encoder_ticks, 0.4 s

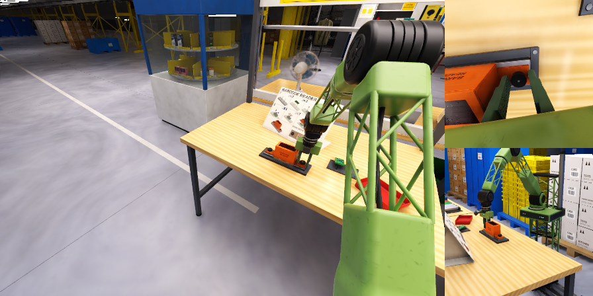R joints -7 41 99 0 40 16, 872 98 34, 0 0 -100, -17 -99 0, 35. Torso joints 608. Base. Camera 22 226 666, 76 29 -58, 35 -94 0
1970,2514,3175,2051,2504,2232,35,608,0,0,2048

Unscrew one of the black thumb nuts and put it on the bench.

1970,2514,3176,2051,2502,2655,35,608,0,0,2048
